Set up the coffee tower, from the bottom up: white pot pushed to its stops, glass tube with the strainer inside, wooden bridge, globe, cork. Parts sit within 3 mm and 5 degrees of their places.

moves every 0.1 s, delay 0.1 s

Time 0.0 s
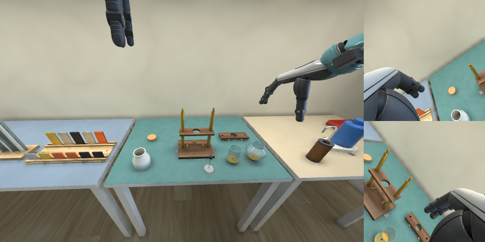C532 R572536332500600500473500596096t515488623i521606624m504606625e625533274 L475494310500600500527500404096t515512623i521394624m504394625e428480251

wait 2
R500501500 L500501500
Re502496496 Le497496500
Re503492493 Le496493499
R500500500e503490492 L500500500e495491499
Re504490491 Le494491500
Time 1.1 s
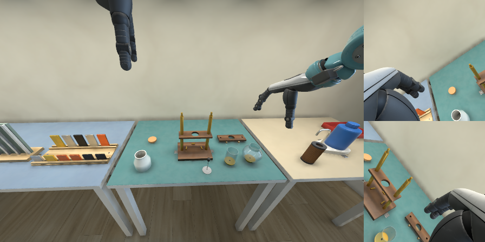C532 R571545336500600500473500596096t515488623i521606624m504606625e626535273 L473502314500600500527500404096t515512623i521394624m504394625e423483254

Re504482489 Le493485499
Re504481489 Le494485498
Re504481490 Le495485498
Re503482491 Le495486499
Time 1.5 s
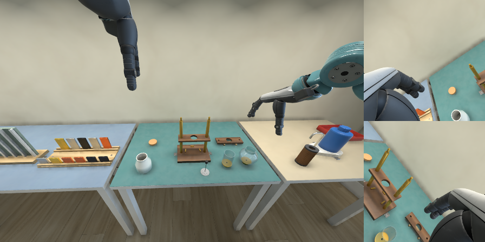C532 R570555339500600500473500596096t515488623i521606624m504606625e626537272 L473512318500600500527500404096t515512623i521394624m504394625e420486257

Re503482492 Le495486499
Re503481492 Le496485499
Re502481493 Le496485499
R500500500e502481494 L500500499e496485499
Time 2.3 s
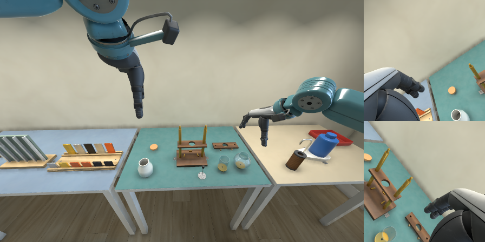C532 R569571345500600500473500596096t515488623i521606624m504606625e627538272 L471528323500600500527500404096t515512623i521394624m504394625e415490262

hold
Re500496499 Le499497500
hold
hold
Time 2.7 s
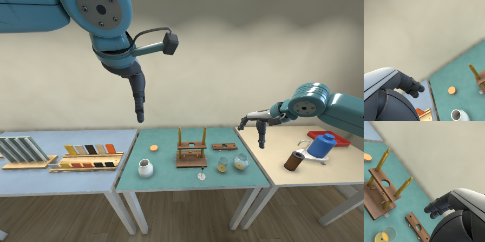C532 R569575346500600500473500596096t515488623i521606624m504606625e627539272 L471532324500600500527500404096t515512623i521394624m504394625e415492263

hold
L500499500
hold
hold
B502498499
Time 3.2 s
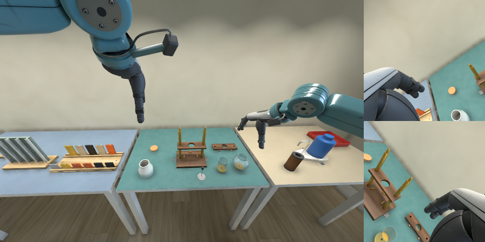C532 R568575346500600500473500596096t515488623i521606624m504606625e626540272 L471532325500600500527500404096t515512623i521394624m504394625e414492263

B508493495
B517485490
B526477484
B533470480
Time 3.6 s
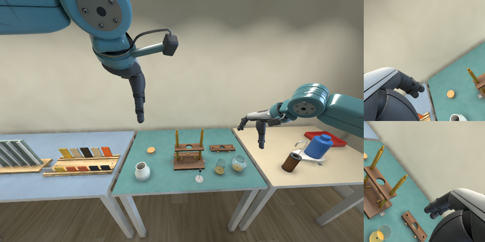C532 R569575346500600500473500596096t515488623i521606624m504606625e626540272 L471532325500600500527500404096t515512623i521394624m504394625e414492261

B539464476
R501500500 B543460473
B546457471
B547456471
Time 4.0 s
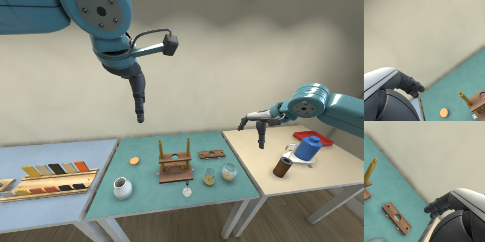C532 R569575346500600500473500596096t515488623i521606624m504606625e625540271 L471532325500600500527500404096t515512623i521394624m504394625e413492259

B547456471
B545458472
B541461474
B536466477
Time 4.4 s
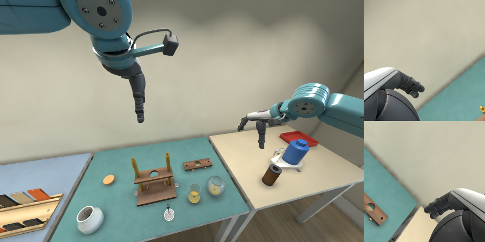C532 R569575346500600500473500596096t515488623i521606624m504606625e625539270 L471532324500600500527500404096t515512623i521394624m504394625e413492259

B530473481
B523480486
B514487491
hold
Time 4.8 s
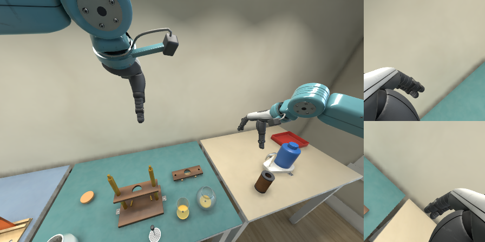C532 R568575346500600500473500596096t515488623i521606624m504606625e626539271 L471532324500600500527500404096t515512623i521394624m504394625e414492261

hold
hold
hold
hold
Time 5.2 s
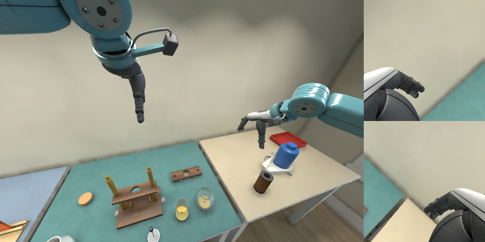C532 R569575346500600500473500596096t515488623i521606624m504606625e627540273 L471532325500600500527500404096t515512623i521394624m504394625e415492263

hold
hold
hold
hold
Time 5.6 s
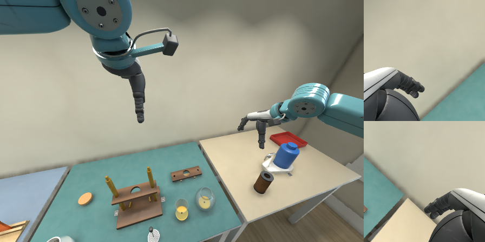C532 R569575346500600500473500596096t515488623i521606624m504606625e627540272 L471532325500600500527500404096t515512623i521394624m504394625e414492263

hold
L492508499501497499500t500495501i500505501m500506500
L483518498503494499500t500489501i500511501m500511500
L473528497504490498500t500492501i500507501m500512500
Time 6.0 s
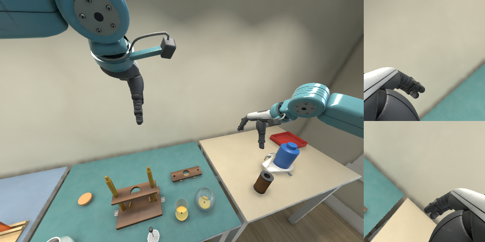C532 R568575346500600500473500596096t515488623i521606624m504606625e626539272 L470533324500600501529500404096t515511623i521396625m504395625e413493263

L466535496505487497500t500494500i500505500m500505500
L462539494505485497500t500498500i500501500
L461540493506485497500t500492501i500506501m500501500e472514490
L461540493506485497500t500499500i500499500m500501500e474515490
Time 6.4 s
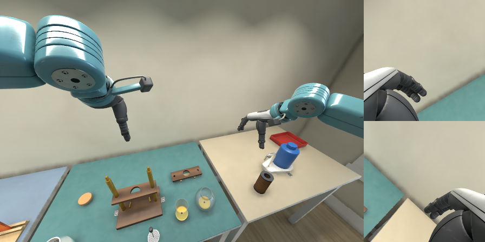C532 R569575346500600500473500596096t515488623i521606624m504606625e627539272 L455549323504600509547506412081t515501624i521405626m504405625e402498260

L461541493506484496500t500493500i500504500m500503500e475519492
L461541492505484496500t500502499i500499499m500501500e476520492
L462541492506484497500t500496500i500501500m500502500
L463541491506484497500t500504500i500499500m500499500
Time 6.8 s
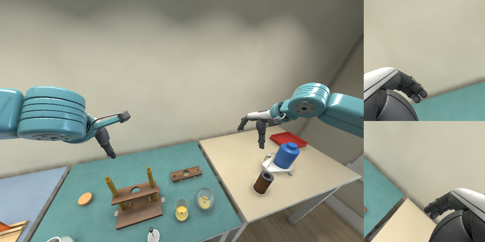C532 R569575346500600500473500596096t515488623i521606624m504606625e627539272 L439566320506598519566510425075t515497624i521407626m504407625e392505256

L463542491506484497500
L463542490506484497500m500499500
L464542489506484497500e484526493
L466542487506484497500e482533491
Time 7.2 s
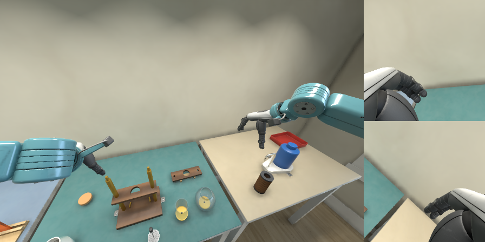C532 R569575346500600500473500596096t515488623i521606624m504606625e627539272 L425581317505596527580512441078t515499625i521407626m504406625e383516253

Re499500500 L467543486506484497500e482540489
L468544483506484496500e481546484
L469543481506484496500e484545481
L470542477506483497500e486544478
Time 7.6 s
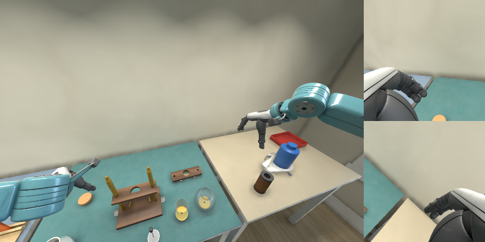C532 R569575346500600500473500596096t515488623i521606624m504606625e627539272 L410601310503593538593511465078t515500625i521407626m504406625e375532248

L471541474507483497500e489541475
L473540470507483497500e491538472
L475538468507483496500e493536468
L478537465506483496500e495532468
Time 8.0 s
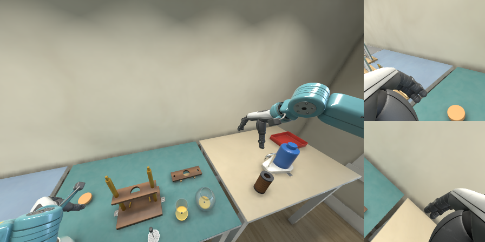C532 R569575346500600500473500596096t515488623i521606624m504606625e627540272 L397618300497589546599509489078t515500625i521407626m504406625e370549238

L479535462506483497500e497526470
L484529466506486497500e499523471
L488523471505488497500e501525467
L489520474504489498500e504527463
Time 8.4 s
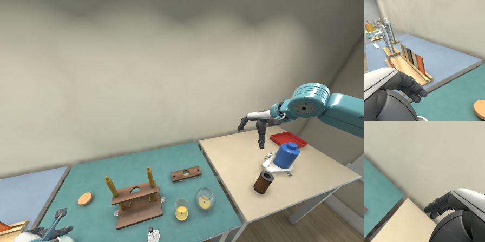C532 R569575346500600500473500596096t515488623i521606624m504606625e627539272 L389631286491584553599504512078t515500625i521407626m504406625e369561225

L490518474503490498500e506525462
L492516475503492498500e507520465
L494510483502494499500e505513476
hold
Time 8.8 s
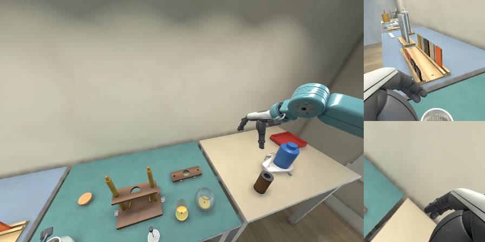C532 R569575346500600500473500596096t515488623i521606624m504606625e627539272 L385637276486582555597500525078t515500625i521407626m504406625e371571210

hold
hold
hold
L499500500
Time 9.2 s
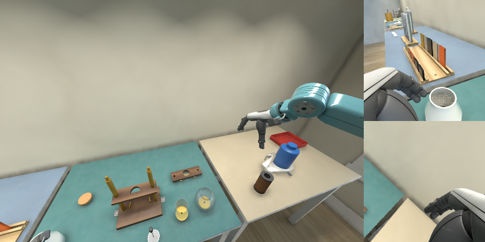C532 R569575346500600500473500596096t515488623i521606624m504606625e627539272 L385638275485582555596500526078t515500625i521407626m504406625e372572208

L494497500
L486493501501500500500
L478494502502500500500
L474498503503500501500
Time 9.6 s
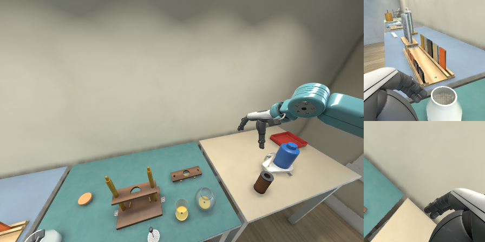C532 R569575346500600500473500596096t515488623i521606624m504606625e627539272 L381636275485582556597500526078t515500625i521407626m504406625e371570207

L477505503503500501500e499495490
L483509502503500501500e502503490
L490507501e502504493
hold
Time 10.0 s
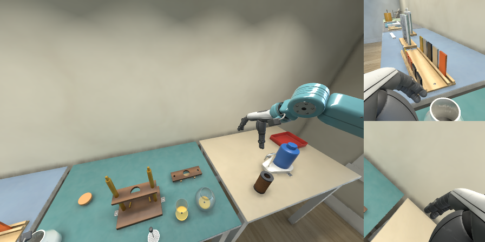C532 R569575346500600500473500596096t515488623i521606624m504606625e627539272 L373638277484579559597500526078t515500625i521407626m504406625e370567203

L500500500
hold
hold
L495500501
L489500503
